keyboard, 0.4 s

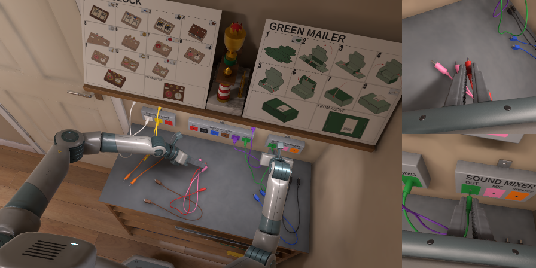R 383 1150 617, 16 70 69, 97 0 -23, 12. L 55 1219 578, 75 66 0, 50 -57 -65, 11. Base. Camera 1285, 4 85 52, 100 -4 0

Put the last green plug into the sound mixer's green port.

R> d3 w14 x11 L> x11
